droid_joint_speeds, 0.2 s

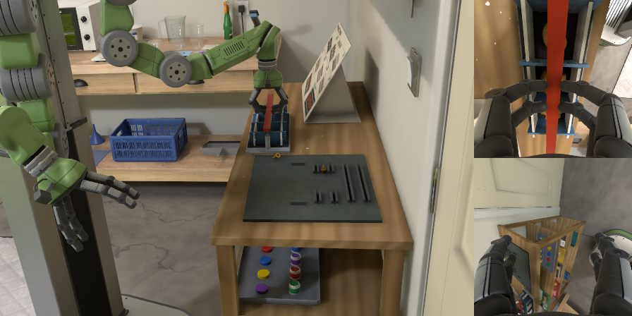R joints 56 -17 -2 143 163 143 -117, 335 -312 129, 56 22 -80, -73 -32 -60, 126, tips 18 -74 147, 18 74 147, -18 74 147, -18 -74 147. L joints 44 -10 57 60 128 137 103, 386 489 69, 0 0 -100, -95 -31 0, 15, tips 18 16 130, 18 -15 130, -18 -15 130, -18 16 130. Torso joints 792. Base. Camera 937 -977 640, -38 82 -42, 92 39 -6

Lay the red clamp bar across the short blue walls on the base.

[0.00, 0.00, 0.00, 0.00, 0.00, 0.00, 0.00, 0.00, 0.000, 0.000, 0.000, 0.000, 0.000, 0.000, 0.000, 0.000, 0.000, 0.000, 0.000, 0.000, 0.01, 0.02, -0.09, 0.02, 0.06, -0.09, 0.05, 1.00, 0.000, 0.000, 0.000, 0.000, -0.009, 0.009, 0.000, 0.000, 0.000, 0.000, 0.000, 0.000, 0.000, 0.000, 0.000, 0.00]
